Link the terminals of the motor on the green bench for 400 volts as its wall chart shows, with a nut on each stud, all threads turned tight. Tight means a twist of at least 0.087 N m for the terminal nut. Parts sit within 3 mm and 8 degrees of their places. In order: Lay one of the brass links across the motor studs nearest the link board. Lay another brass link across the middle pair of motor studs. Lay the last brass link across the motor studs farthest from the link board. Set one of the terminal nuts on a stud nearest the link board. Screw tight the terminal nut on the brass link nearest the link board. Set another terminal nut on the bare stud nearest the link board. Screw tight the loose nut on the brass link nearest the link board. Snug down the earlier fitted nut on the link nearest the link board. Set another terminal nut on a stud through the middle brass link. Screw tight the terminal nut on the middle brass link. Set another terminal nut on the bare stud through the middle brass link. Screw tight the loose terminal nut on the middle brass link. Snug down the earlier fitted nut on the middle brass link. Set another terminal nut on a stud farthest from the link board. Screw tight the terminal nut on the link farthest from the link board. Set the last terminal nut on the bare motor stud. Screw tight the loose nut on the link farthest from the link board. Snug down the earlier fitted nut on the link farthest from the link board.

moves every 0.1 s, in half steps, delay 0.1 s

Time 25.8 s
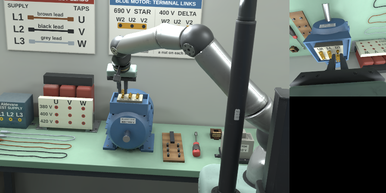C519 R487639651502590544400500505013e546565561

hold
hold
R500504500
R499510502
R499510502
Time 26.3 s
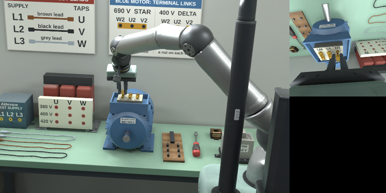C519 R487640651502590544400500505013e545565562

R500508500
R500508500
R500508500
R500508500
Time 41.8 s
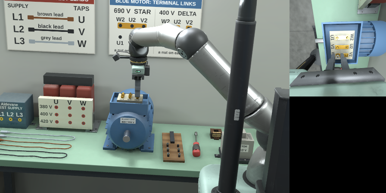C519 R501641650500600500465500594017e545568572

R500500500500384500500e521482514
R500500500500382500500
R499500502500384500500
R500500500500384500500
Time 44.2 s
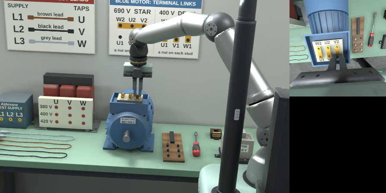C519 R501642650500600500600500493009e567560591

R500500500500596500500
R500500500500614500500
R500500500500616500500e479502479
R500500500500616500500
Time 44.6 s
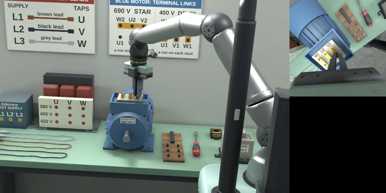C519 R501642650500600500564500423009e563560588

R500500500500616500500
R500500500500616500500
R500500500500616500500
R500500500500616500500e477506479
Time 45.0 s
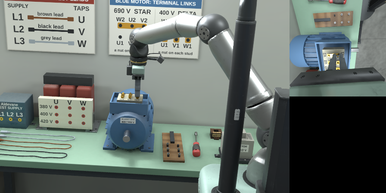C519 R501642650500600500480500402009e560561584

R500500500500618500500
R500500500500618500500
R500500500500616500500
R500500500500616500500e476512482
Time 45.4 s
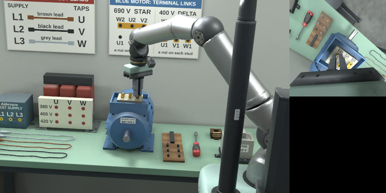C519 R501642650500600500411500455009e555562580

R500500500500616500500
R500500500500616500500
R500500500500616500500
R500502500500616500500e472514481
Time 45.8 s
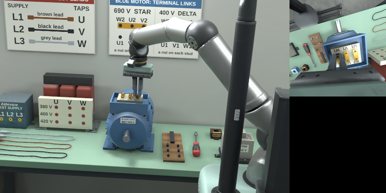C519 R501642650500600500415500552009e551565576

R500502500500616500500
R500502500500616500500
R500502500500616500500
R500502500500616500500e474522482
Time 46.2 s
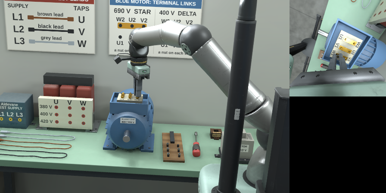C519 R501642650500600500487500599009e545568572

R500502500500614500500
R500500500500600500500
R500500500500578500510
R500500500500544500508
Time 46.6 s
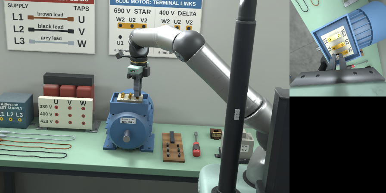C519 R501642650500600500549500587014e541572569

hold
R499500502501502498500
hold
hold
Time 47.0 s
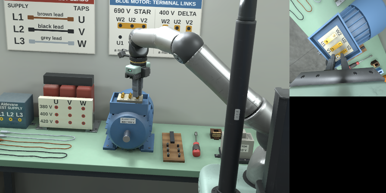C519 R501642650501600500555500584017e540573569

R502500501
hold
hold
R500500500500450500500e508492502
R500500500500400500500
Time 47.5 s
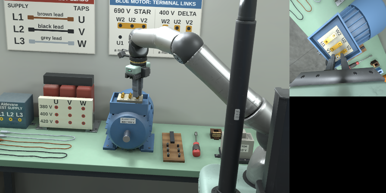C519 R501642650501600500541500591017e541572569

R500500500499384502500
R500500500500384500500e523482515
R500498500500384500500
R499500498500384500500
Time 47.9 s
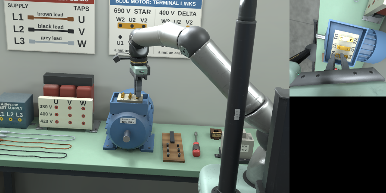C519 R501642650500600500454500589017e546567573

R502500501500384500500
R500500500500384500500e520488516
R500500500500384500500
R500500500500384500500
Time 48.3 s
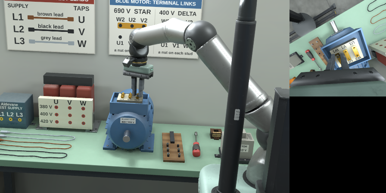C519 R501642650500600500402500520017e552564577

R500500500500384500500
R500500500500384500500
R500500500500382500500e514494515
R500498500500382500500
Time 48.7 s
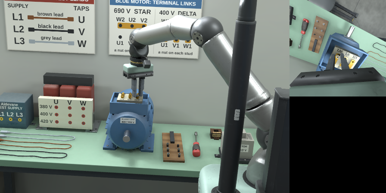C519 R502642650499600500424500435017e556562581

R498500499501384498500
R500500500500384500500
R500500500500384500500
R502500501500384500500
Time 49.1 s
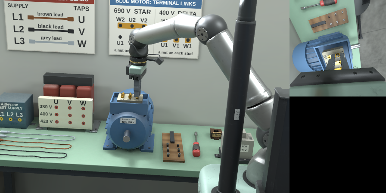C519 R501642650500600500514500401017e561560585

R500500500500384500500e514498515
R500500500500384500500
R500500500500384500500
R500500500500386500500
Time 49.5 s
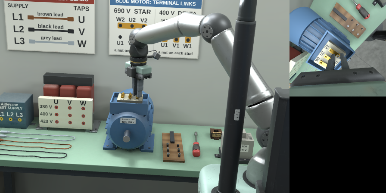C519 R502642650500600500586500449017e564560589

R500500500500400500500
R500500500500422500483
R500502500500456500500
hold
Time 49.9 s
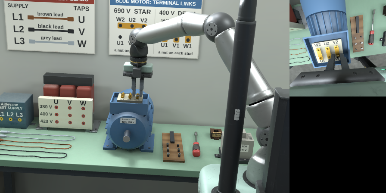C519 R501642650500600500600500495009e567560592

hold
R500502500500508500500e493500494
R500502500500550500500e487500486
R500502500500594500500
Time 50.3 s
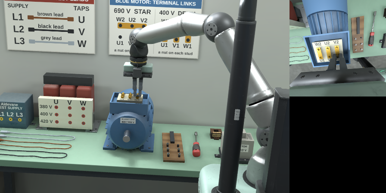C519 R501642650500600500595500469009e566560591

R500502500500614500500
R500502500500618500500
R500502500500616500500
R498502499500616500500e479504479
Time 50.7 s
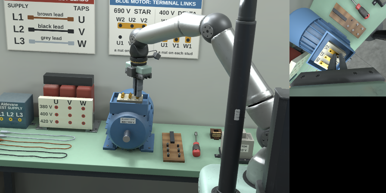C519 R502642650500600500545500411009e563560587

R498502499500616500500
R498502499500616500500
R500502500500616500500
R499502502500616500500e477506481
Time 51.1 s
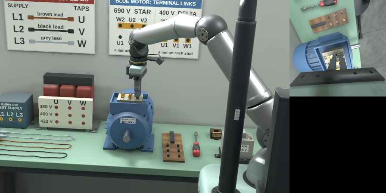C519 R502642650500600500449500414009e559561583

R499502502500616500500
R499502502500618500500
R499502502502618501500
R499502502502616501500e477512479
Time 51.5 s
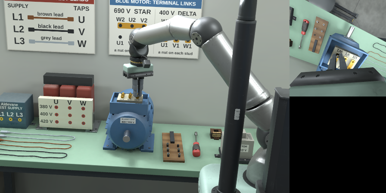C519 R501642650500600500403500476009e554563579

R499502502500616500500
R499502502500616500500
R499502502500616500500
R499502502500616500500e473516479
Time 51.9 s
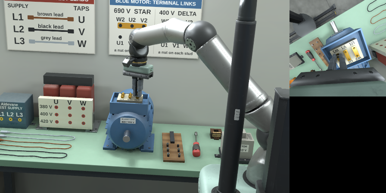C519 R501642650500600500421500561009e549566575

R501502502500616500500
R501502502501618498500
R502502501501618498500
R502502501501612498500e474522482
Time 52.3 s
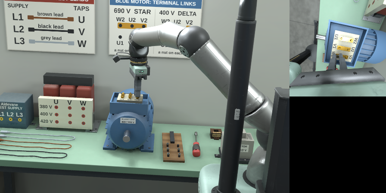C519 R501642650500600500499500600009e544569571

R502502501500598500500
R502502501500580500510
R502502501501546498508
hold
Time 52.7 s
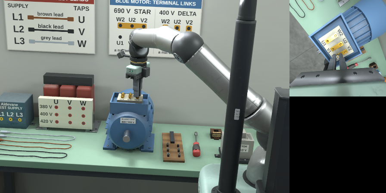C519 R501642650500600500555500584017e540573569

R500500500
hold
hold
R500500500500450500500
R500498500500400500500e519482512
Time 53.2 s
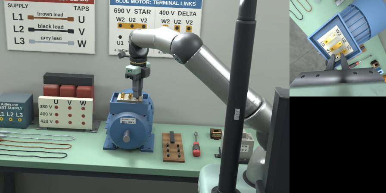C519 R501642650501600500541500591017e541572569

R500498500499384502500
R498500499500384500500
R500500500500384500500
R500500500500384500500e522486517
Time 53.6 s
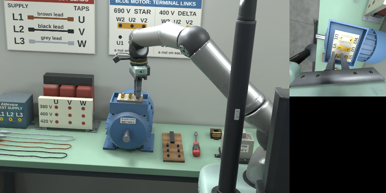C519 R501642650500600500445500583017e547567573

R500500500500384500500
R500498500500384500500
R502498501500382500500
R500500500500382500500e518490516
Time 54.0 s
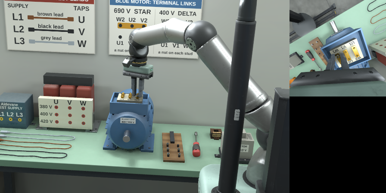C519 R502642650500600500400500508017e552564577

R498500499500384500500
R500500500500384500500
R502500501500384500500
R500500500500384500500
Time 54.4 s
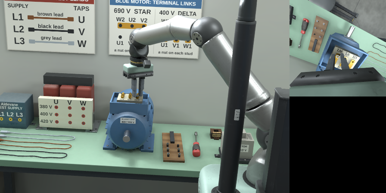C519 R501642650500600500432500427017e557562581

R500500500500384500500e514494515
R500500500500384500500
R500502500501384498500
R500500500500384500500
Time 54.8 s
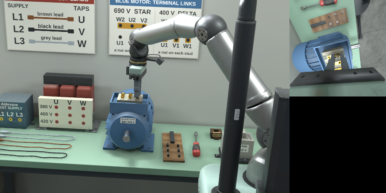C519 R501642650500600500514500401017e560561585

R500500500500384500500
R500500500500384500500
R500500500500384500500e513498514
R500500500500386500500
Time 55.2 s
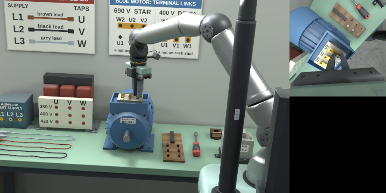C519 R501642650500600500580500440017e564560589

R500500500500400500500
R501500502500422500483
R500500500500456500500
hold
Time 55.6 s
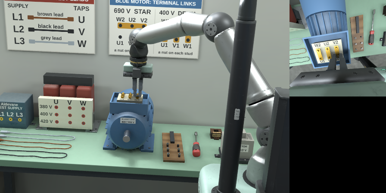C519 R501642650500600500600500495009e567560592

hold
R501500498500508500500
R501500498500550500500
R501500498500594500500
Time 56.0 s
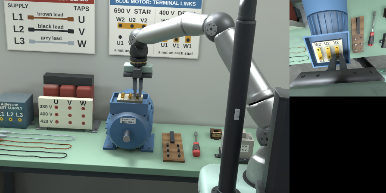C519 R502642650500600500595500469009e566560591

R499500498500612500500e480502477
R499500498500616500500
R498500499500616500500
R498500499500616500500
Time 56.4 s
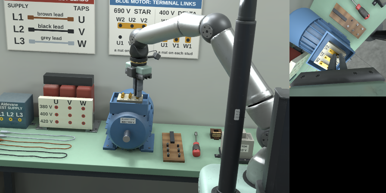C519 R502642650500600500545500411009e562560587

R498500499500616500500
R498502499500618500500e479504479
R498502501500618500500
R498502501502616501500
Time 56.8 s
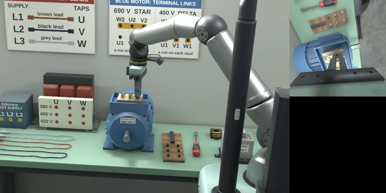C519 R502642650500600500458500409009e558561583

R498502501502616501500e479508479
R498502501500616500500
R499502502500616500500
R499502502502616501500e477510479
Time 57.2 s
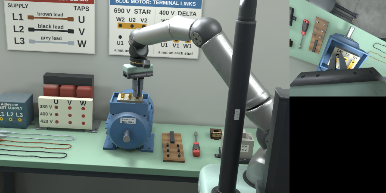C519 R501642650500600500401500487009e554563579

R499502502502616501500
R499502502500616500500
R499502502500618500500
R501502502500618500500e473518479
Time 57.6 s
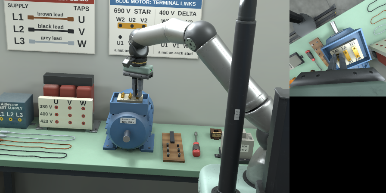C519 R501642650500600500421500561009e549565575

R501502502500616500500
R501502502501616498500
R501502502501616498500
R502502501501614498500
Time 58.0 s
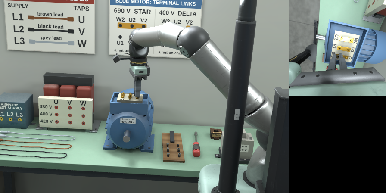C519 R501642650500600500509500600009e544570571

R502502501500600500500e475522484
R502502501500578500510
R502502501501544498508
hold
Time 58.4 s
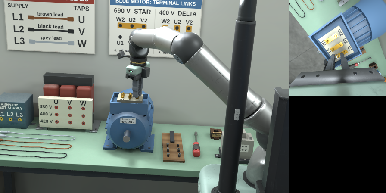C519 R501642650500600500554500584017e540573569

R500500500500502500500
hold
hold
R500498500500450500500
R500498500500400500500
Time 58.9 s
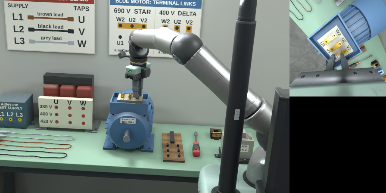C519 R501642650500600500541500591017e541572569

R502498501500384500500
R500500500500384500500e521482513
R500498500500384500500
R500500500500384500500
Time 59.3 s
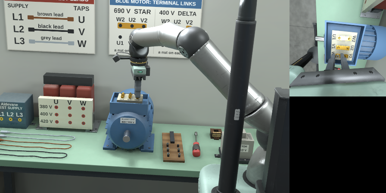C519 R501642650500600500465500594017e546568573

R500500500500384500500
R500500500500384500500
R500500500500384500500e520488516
R500500500500384500500
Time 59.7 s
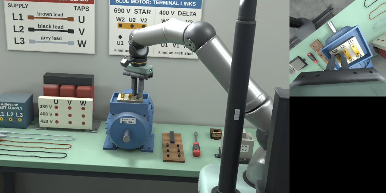C519 R502642650500600500402500520017e552564577

R498500499500382500500
R500498500500382500500
R500500500500384500500e516494515
R500500500500386500500
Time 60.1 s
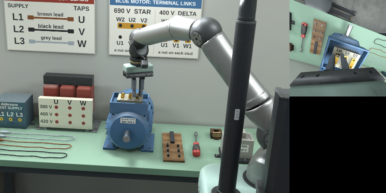C519 R501642650500600500424500435017e556562581

R500500500500384500500
R502500501500384500500
R500500500500384500500
R500500500500384500500e514496515
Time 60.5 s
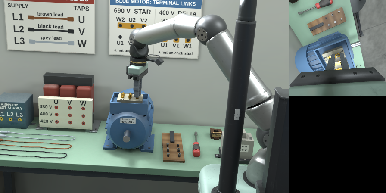C519 R501642650500600500503500400017e561561585

R500500500500384500500
R500502500500384500500
R500502500500384500500
R500500500500386500500
